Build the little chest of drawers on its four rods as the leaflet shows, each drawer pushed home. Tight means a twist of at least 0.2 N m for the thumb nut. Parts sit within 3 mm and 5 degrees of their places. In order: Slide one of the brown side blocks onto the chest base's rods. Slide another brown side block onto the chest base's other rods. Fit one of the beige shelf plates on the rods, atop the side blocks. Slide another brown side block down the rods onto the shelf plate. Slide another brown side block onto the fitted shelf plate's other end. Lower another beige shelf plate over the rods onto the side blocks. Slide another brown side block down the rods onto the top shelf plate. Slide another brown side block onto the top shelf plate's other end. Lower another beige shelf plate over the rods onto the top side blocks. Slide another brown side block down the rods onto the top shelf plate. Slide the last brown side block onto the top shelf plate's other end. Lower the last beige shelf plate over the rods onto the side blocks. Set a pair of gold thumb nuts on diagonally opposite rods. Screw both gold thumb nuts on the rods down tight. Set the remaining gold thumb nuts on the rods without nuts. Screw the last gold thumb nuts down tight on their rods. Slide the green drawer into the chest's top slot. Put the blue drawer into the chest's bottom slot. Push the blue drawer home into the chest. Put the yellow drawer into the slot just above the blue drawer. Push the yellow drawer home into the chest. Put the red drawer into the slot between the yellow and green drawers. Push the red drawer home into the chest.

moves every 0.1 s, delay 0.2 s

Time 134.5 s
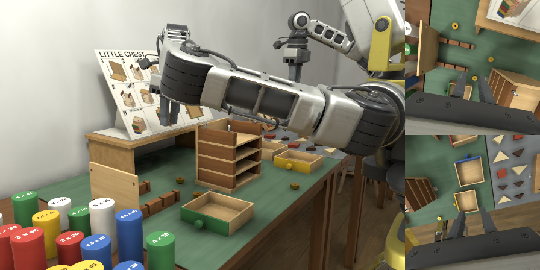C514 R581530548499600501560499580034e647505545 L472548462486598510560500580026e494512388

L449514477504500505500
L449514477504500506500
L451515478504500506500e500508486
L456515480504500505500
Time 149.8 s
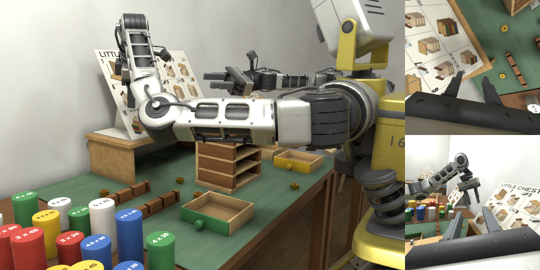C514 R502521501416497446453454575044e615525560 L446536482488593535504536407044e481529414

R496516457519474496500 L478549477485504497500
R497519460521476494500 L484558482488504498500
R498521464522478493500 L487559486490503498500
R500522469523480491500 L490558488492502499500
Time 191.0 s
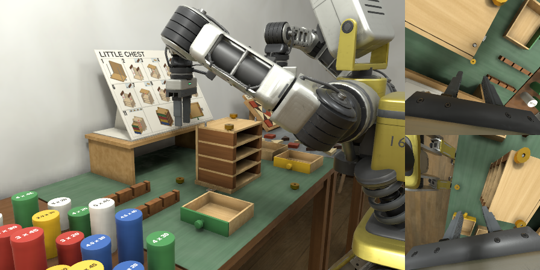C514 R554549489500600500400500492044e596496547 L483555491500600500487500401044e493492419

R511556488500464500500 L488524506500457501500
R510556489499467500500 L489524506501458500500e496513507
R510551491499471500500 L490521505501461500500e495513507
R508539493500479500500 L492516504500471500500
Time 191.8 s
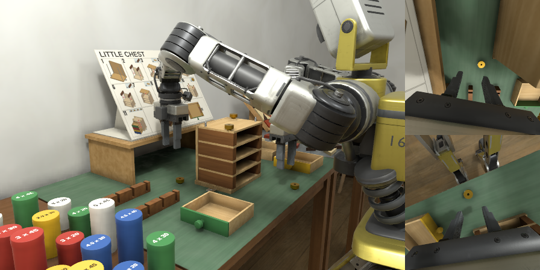C514 R561582482500600500429500430044e585516550 L476570494500600500569500428044e492499425

hold
B498500500
B491500500
B482500500
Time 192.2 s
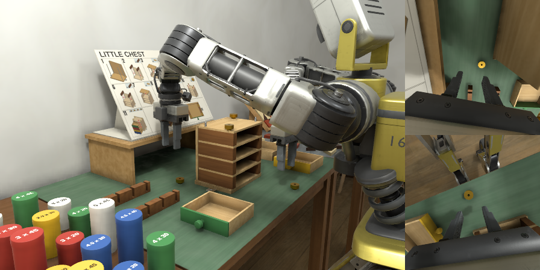C514 R561582482500600500429500430044e585516549 L476570494500600500569500428044e492500425

B478500500
R500500500 B484500500
hold
hold
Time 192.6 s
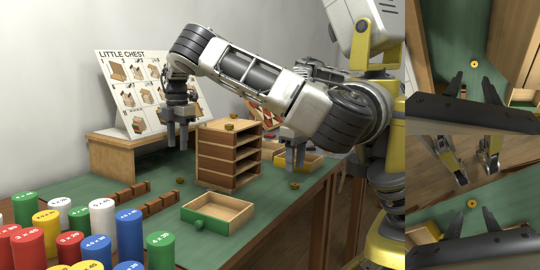C514 R568582477500600500429500430044e591516545 L483569489500600500569500427044e498500421

hold
hold
hold
hold
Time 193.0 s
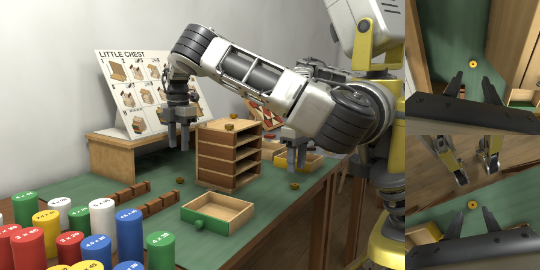C514 R567582478500600500429500430044e591516545 L483569489500600500569500427044e498500421

R500500500500493500500 L500503500
R500499500500485500500 L500508500
R500499500500476500500 L500518500
R500499499500469500500 L500526501
R500499499500472500500 L500525500
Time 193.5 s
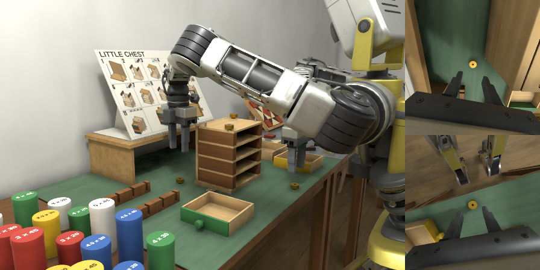C514 R567582478500600500446500416044e591517545 L483573490500600500569500427044e497501421

R501499500500481500500 L500518500
R501500500500491500500 L500510500
R500500500
L501500500
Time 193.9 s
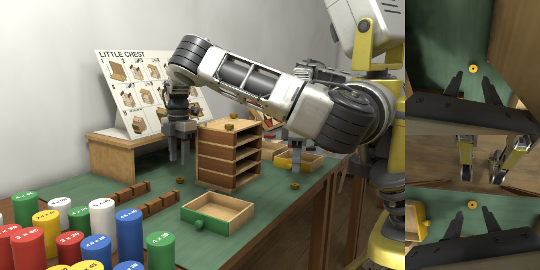C514 R567582478500600500473500404044e591518545 L482581490500600500569500428044e496505422

R500500500500500500500
hold
hold
L499500500
R499499501
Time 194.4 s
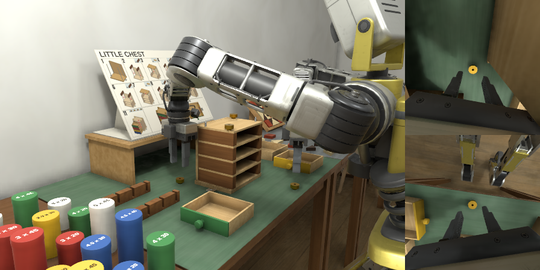C514 R567582478500600500474500404044e591518545 L483582490500600500569500427044e496505422

hold
hold
hold
R500506500500501500500 L500504500500495500500
R500512500500502500500 L501510500500490500500
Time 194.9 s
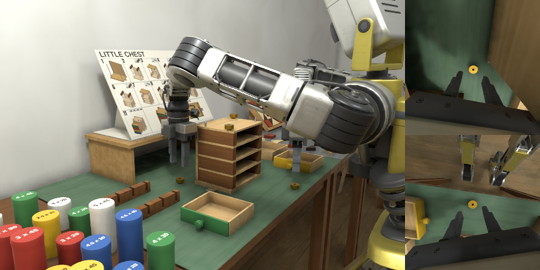C514 R567581478500600500474500404044e591518545 L482582490500600500569500427044e496506422

R500519500500502500500e497508500 L501518500500488500500
R500524499500502500500 L501523499501490500500e495514500
R500523499 L500524499501494500500e493519499
R500518500 L499520500e496515502
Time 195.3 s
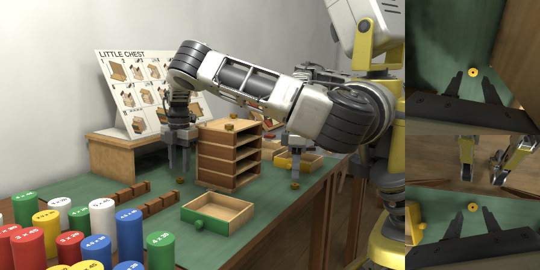C514 R567589478500600500471500404044e590522545 L483589489500600500579500439044e495509423

R500512500 L500513500e498509501
R500507500 L501507500
hold
hold
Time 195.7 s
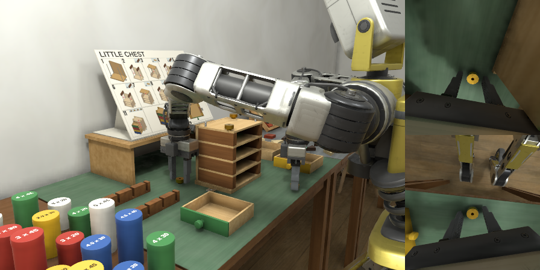C514 R567595478500600500470500404044e589526545 L483595489500600500580500441044e493514423

R500500500500500500460 L500500500500500500460
R500500500500500500460 L500500500500500500460
R500500500500500500460 L500500500500500500461
hold
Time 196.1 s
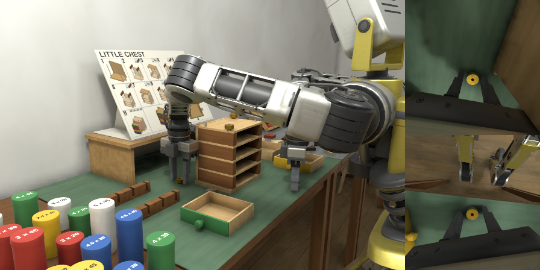C514 R567595478500600500470500404044e589526545 L483595489500600501580500441023e493514423

R500500500500500500460
hold
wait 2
R500495501 L500495499
R499488502500499500500 L499489497500501500500
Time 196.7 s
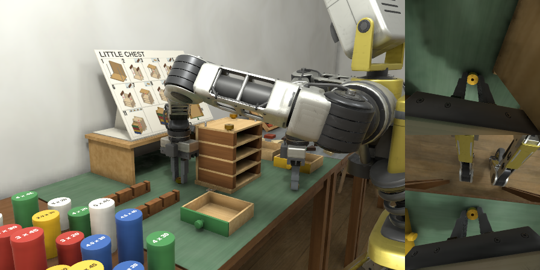C514 R567595478500600500470500404023e589526545 L483595489500600501580500441023e493514423

R495477505500497500500 L496478490500504500500
R490466508500494500500 L493468482499507500500
R486457513500491500500 L492460473500510499500
R484452518500488500500 L493456469500513499500e497476464
